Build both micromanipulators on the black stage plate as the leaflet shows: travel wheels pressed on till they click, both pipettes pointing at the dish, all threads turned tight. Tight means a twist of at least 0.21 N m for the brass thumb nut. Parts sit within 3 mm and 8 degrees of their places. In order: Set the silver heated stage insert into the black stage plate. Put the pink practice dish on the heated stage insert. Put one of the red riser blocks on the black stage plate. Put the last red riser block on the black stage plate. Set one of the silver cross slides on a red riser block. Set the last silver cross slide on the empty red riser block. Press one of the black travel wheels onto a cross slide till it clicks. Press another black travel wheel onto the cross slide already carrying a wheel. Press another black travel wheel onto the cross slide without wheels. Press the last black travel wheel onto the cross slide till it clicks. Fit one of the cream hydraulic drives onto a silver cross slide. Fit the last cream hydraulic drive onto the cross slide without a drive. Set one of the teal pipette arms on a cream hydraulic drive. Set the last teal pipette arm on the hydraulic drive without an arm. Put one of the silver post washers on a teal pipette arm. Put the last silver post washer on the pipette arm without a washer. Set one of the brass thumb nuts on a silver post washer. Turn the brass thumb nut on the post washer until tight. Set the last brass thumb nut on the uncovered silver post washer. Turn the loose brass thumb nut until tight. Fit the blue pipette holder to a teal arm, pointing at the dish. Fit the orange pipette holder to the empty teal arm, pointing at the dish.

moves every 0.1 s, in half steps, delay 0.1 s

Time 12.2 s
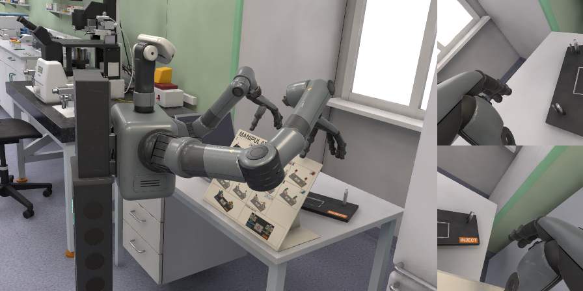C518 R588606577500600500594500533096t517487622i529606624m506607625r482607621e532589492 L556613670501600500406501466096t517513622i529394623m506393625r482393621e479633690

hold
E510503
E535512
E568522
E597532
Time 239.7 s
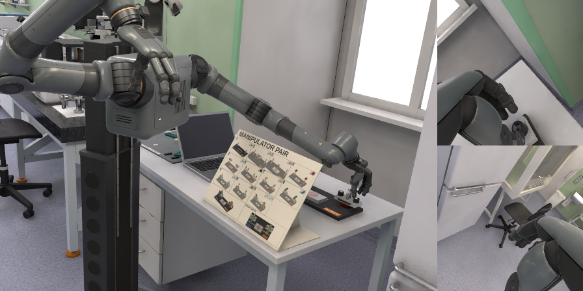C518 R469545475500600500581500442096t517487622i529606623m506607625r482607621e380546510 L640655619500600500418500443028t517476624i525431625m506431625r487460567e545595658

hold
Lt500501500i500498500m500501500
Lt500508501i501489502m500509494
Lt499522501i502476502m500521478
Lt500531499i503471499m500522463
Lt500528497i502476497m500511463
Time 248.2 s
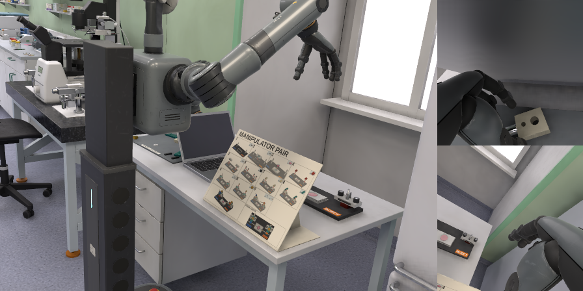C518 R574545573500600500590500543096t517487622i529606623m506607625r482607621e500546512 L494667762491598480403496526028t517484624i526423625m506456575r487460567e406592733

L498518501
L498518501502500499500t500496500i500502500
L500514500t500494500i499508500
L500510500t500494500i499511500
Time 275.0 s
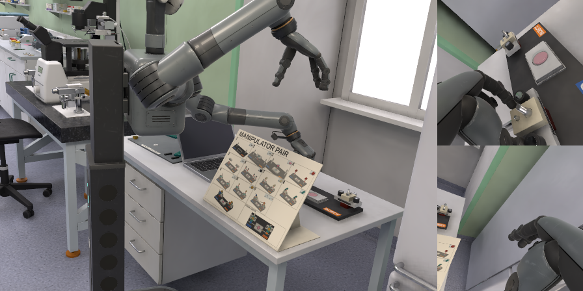C518 R556545534500600500599500514096t517487622i529606623m506607625r482607621e467546498 L600661681509600505424503565027t516484623i526424625m506457570r487458561e491605698

L500486500t501502500m500499504r500501504
L498474501t501501500r500501503
L498468501t501500500
L500470500t500498500
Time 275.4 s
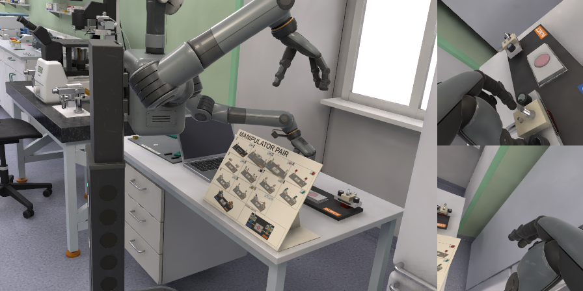C518 R556545534500600501599500514096t517487622i529606623m506607625r482607621e467546498 L600656681509599505424503565029t517485623i526425625m506456575r487460566e491605699

L500480500
hold
hold
hold
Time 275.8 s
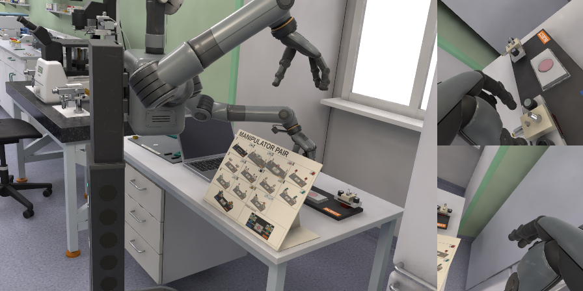C518 R556545534500600500599500514096t517487622i529606623m506607625r482607621e467546498 L600654681509600505424503565027t517484623i526425625m506456575r487460567e491605700

Li500498500
Lt500506501i501491501
Lt500517501i502481501
Lt500525499i502476499
Lt500522497i502480497
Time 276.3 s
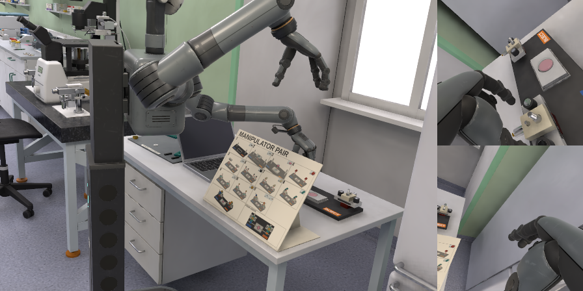C518 R556545534500600500599500514096t517487622i529606623m506607625r482607621e467546498 L600654681509600505424503565053t517500624i528405626m506456575r487460567e491605700

hold
hold
Lt500502500i500499500
hold
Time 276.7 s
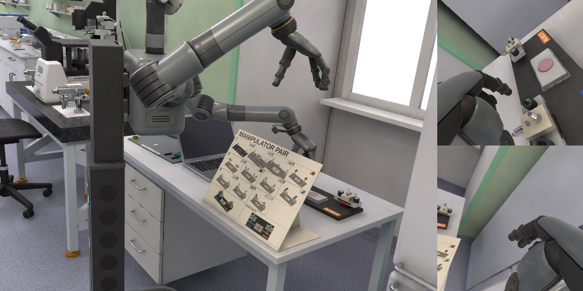C518 R556545534500600500599500514096t517487622i529606623m506607625r482607621e467546498 L600654681509599505424503565071t517513622i529394623m506456575r487460567e491605700

hold
hold
L488484514t500495502i499505502
L475468530t500489502i499511502
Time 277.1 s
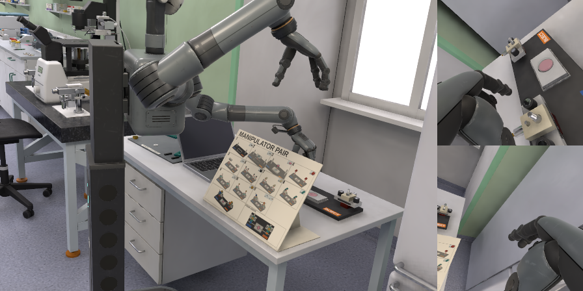C518 R556545534500600501599500514096t517487622i529606623m506607625r482607621e467546498 L599651683509599505424503565067t517510623i529398625m506456575r487460567e490605701

L458452555t500488501i499511501
L444440572t500489500i499511498
L431434586498500501500t500493500i499509494
L427436590i499511488
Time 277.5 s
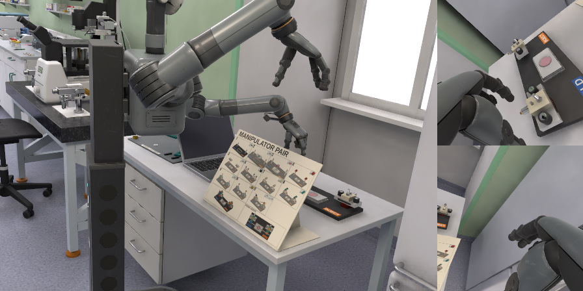C518 R556545534500600501599500514096t517487622i529606623m506607625r482607621e467546498 L586639699509599505424504564045t517497624i527414621m506456575r487460567e479606713

L423440592498498504500t500498496i499511486
L423442595495496506500t500493490i500503493
L421446596493494507500t500489485i500503496
L418452598494492509500t500491490i500500499
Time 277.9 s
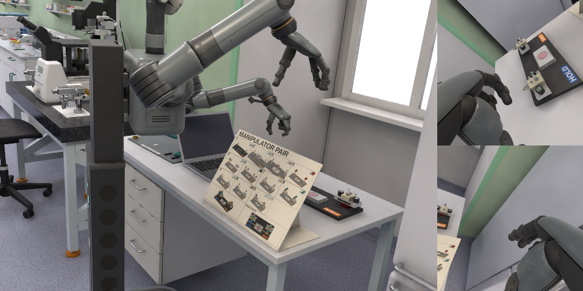C518 R556545534500600501599500514096t517487622i529606623m506607625r482607621e467546498 L569626719506600502421503561031t517487612i527422610m506456575r487460567e466604724

L416456600494490509500t500495503i499508496m500500499r500500499
L415458598493490510500t500503502i500501499m500501500r500500501
L414464599493490510500t500499497i500501499r500499500
L412468600491490509500t501490493i500506498m500500498r500500498
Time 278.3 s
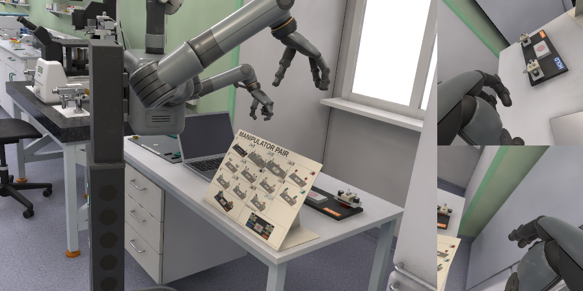C518 R556545534500600501599500514096t517487622i529606623m506607625r482607621e467546498 L553619737501600498417501556029t517486613i527425608m506457575r487460567e453600731

L409474600490488510500t500499495i500498501m500499500r500501500
L407478597490488510500t500501500i500501500r500501500
L406484595490488510500t499504499i500495501r500500501
L403488594490486510500m500500501
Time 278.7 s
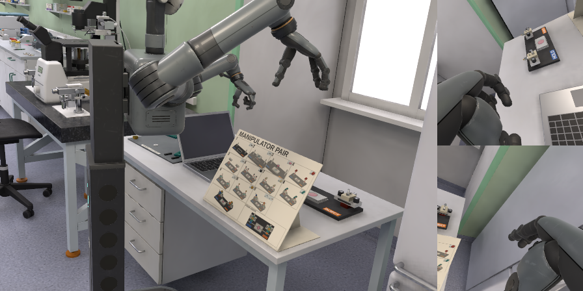C518 R556545534500600501599500514096t517487622i529606623m506607625r482607621e467546498 L530614760494599490412500547027t517483609i527425608m506456575r487460566e442595736

L398496591490486510500
L395504588490488510500
L392514580490488510500
L389524572490488510500
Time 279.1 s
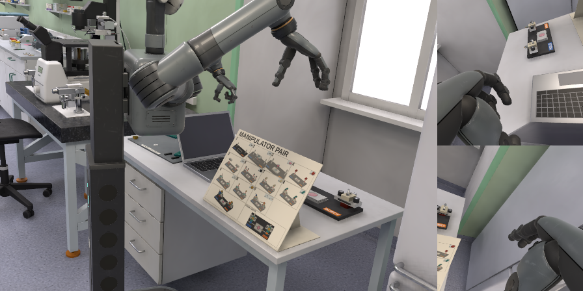C518 R556545534500600501599500514096t517487622i529606623m506607625r482607621e467546498 L510615776490598482408498540028t517484608i527424609m506456575r487460567e433591737

L387538559491488509500
L387552542490488507500e442492495
L393570515490488507500e432504485
L401580490490490507500e430522471
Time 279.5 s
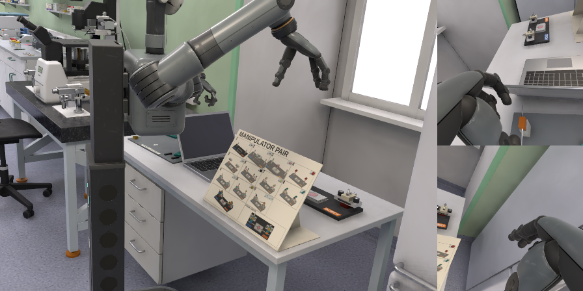C518 R556545534500600501599500514096t517487622i529606623m506607625r482607621e467546498 L483628784487595473405496530028t517484608i527424609m506456575r487460567e421590736

L419590460492492506500
L437594437492492506500
L453594418494492505500
L467590410495494504500
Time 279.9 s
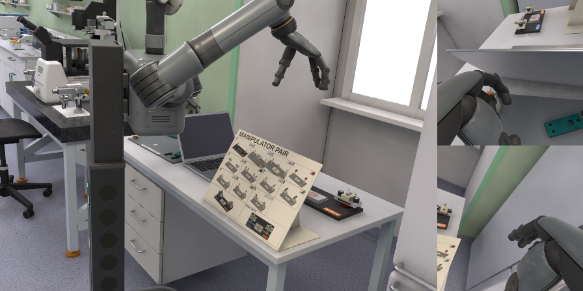C518 R556545534500600500599500514096t517487622i529606623m506607625r482607621e467546498 L471646772485594468403494525028t517484608i527424609m506456575r487460567e405600724

L479584406497496502500
L490580411
L497566434
L500550458
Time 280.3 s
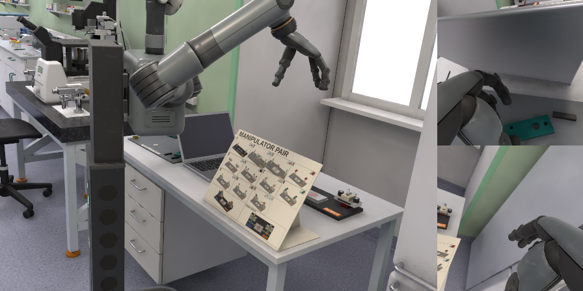C518 R556545534500600500599500514096t517487622i529606623m506607625r482607621e467546498 L468664753485593466403493524028t517484608i527424609m506456575r487460567e397607712

L500528480
hold
hold
hold
L500512500
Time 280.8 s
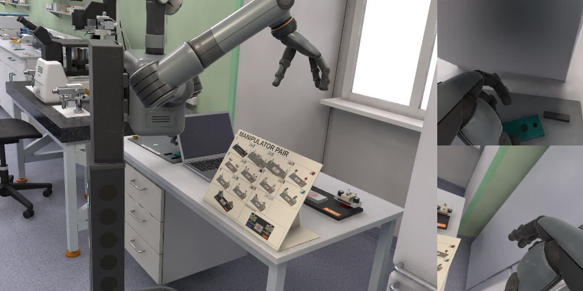C518 R556545534500600500599500514096t517487622i529606623m506607625r482607621e467546498 L468666752485593466403493524028t517484608i527424609m506456575r487460567e396608710

L500528500
L500534500
L498534501t501497500i500502501
L500526500t500492500i499508501
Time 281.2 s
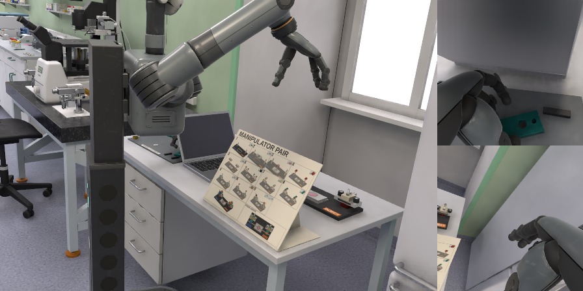C518 R556545534500600500599500514096t517487622i529606623m506607625r482607621e467546498 L468673752485593466403493524027t517483608i527424609m506456575r487460567e398610710

L500518500t500488500i499512500
L500510500t501495499i500505498m500500499r500500499
Lt500505500i500502500m500501500r500499500
Lt500498498i499507497m500500499r500500499
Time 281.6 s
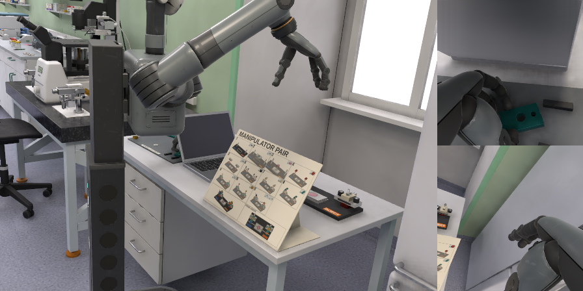C518 R556545534500600501599500514096t517487622i529606623m506607625r482607621e467546498 L468675752485593466403493524016t517477607i526432608m506456575r487460566e399611710

Lt501487496i499516493m500500497r500500497
Lt502477492i498521487m500500497
Lt503479492i499520488m500500497r500500497
L500498500t503478491i498522488m500500497r500500497
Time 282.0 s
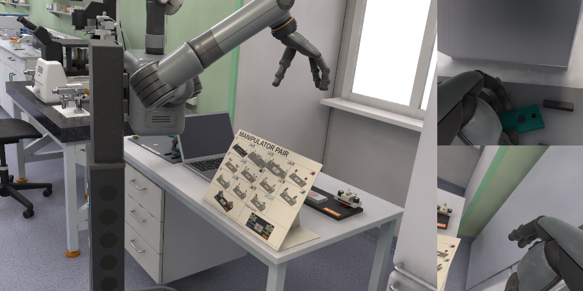C518 R556545534500600501599500514096t517487622i529606623m506607625r482607621e467546498 L468675752485593466403493524015t517477608i526434608m506456572r487460563e399611710

L498484501t503479492i499521489m500500497
L496464505t502481492i498520489m500500497r500500497
L488436521504494499500t502483493i498518490m500500497
L484414539509488496500t503485493i499516491m500500497r500499497
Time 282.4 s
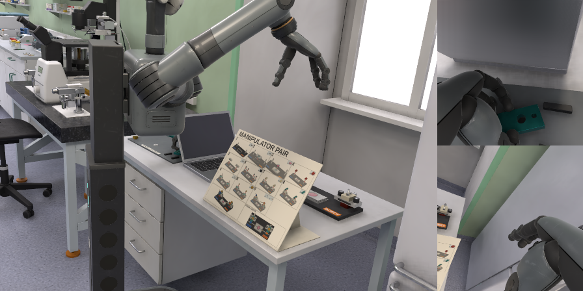C518 R556545534500600500599500514096t517487622i529606623m506607625r482607621e467546498 L467668754486593467403493522015t516476609i526435609m506456568r487460560e396608710

L483404554515476494500t503487494i499515492m500500497
L487402564523466494500t503488495i499514493m500500497r500499498
L497396561528458495500t502489495i499513493m500499498r500499499
L506390550529456496500t501490496i499513494r500499499
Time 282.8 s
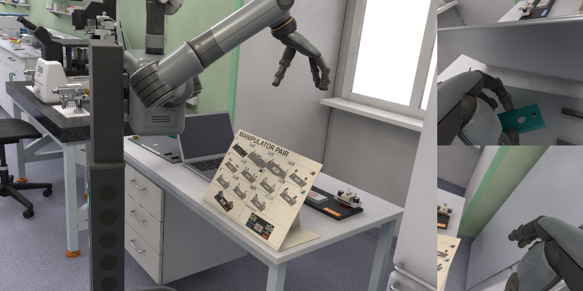C518 R556545534500600500599500514096t517487622i529606623m506607625r482607621e467546498 L464649766495597478400495502015t517476609i526435610m506456564r487458557e389604708

L513386535528458497500i499512494r500499499
L516384523526464499500t501491496
L519388509518476502500
L520396500510486500500t502492496i499511495
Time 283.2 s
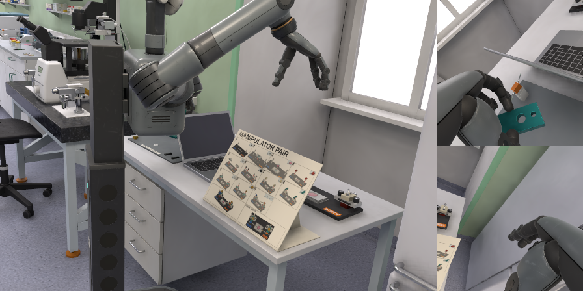C518 R556545534500600500599500514096t517487622i529606623m506607625r482607621e467546498 L467624773500600498404500473015t517476609i526435610m506455564r486457556e386600707

L515422497
L508448494
L505474496i499510495
L502492499
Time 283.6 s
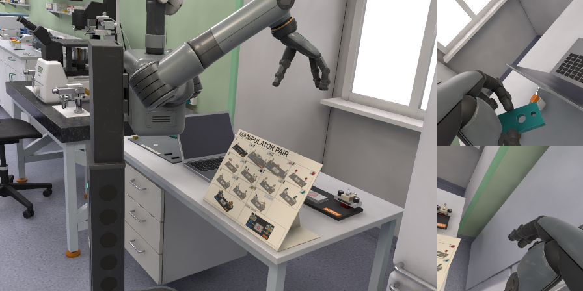C518 R556545534500600500599500514096t517487622i529606623m506607625r482607621e467546498 L470609772500600500405501469015t517476609i526435610m506455564r486457556e387597711

Lt501493496
hold
hold
B500500495
B500500487
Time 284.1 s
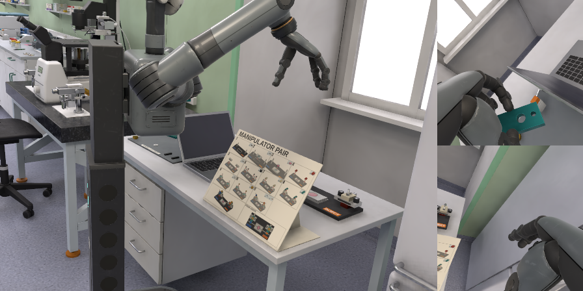C518 R555545534500600500599500514096t517487622i529606623m506607625r482607621e467546498 L471609772500600500405500470015t517476609i526435610m506455564r486457556e387597711

B500500476
R499500498 L502500499 B500500466
L502500499501500502500 B500500458
R499500496 L502498499 B500500450
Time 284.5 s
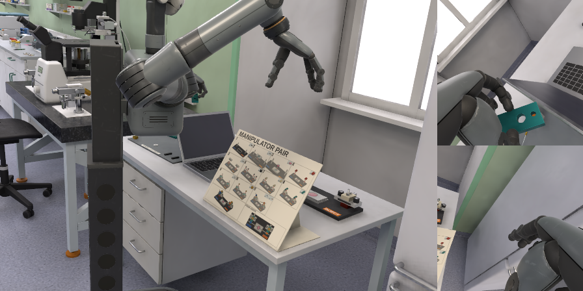C518 R548545524500600500600500505096t517487622i529606623m506607625r482607621e456546496 L485609769500600500402500478015t517476609i526435610m506455564r486457556e396597716

L502498499 B500500444
R499500499 B500500437
B500500432
L501500498 B500500426
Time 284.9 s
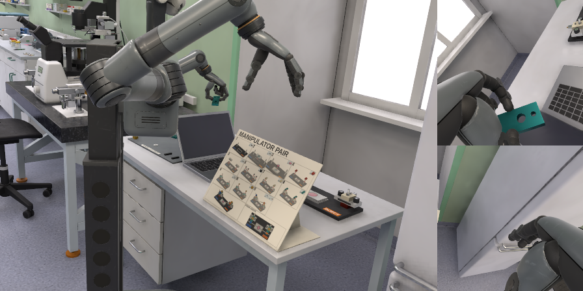C518 R530545505500600500599500486096t517487622i529606623m506607625r482607621e434546495 L513609757500600500400500496015t517476609i526435610m506455564r486457556e416597722

B500500422
R498500499 B500500419
B500500418
B500500417
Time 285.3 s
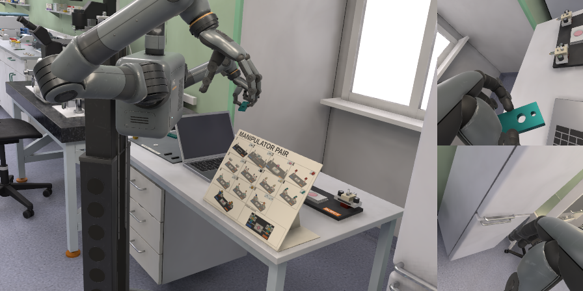C518 R501545486500600500593500463096t517487622i529606623m506607625r482607621e406546499 L545609735500600500402500520015t517476608i526435610m506455564r486457556e443597724

B500500418
B500500420
B500500423
B500500427
